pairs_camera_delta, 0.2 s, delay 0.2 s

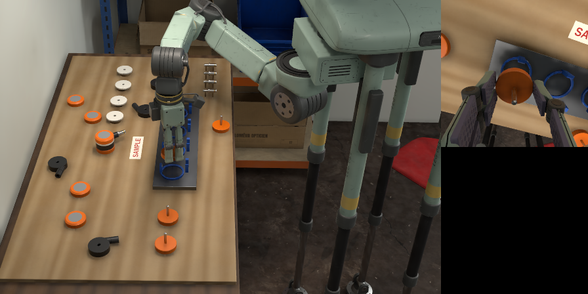R -123 2 1666, -2 79 61, -30 -58 75, 48. Base. Camera 1932, 2 -79 -61

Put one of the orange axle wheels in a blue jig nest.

position x=-3 y=-3 z=+4 rotation rx=+0.3 ry=-0.1 rz=+0.1 grip=-5 | base forward=+0 left=+0 turn_left=+0.0
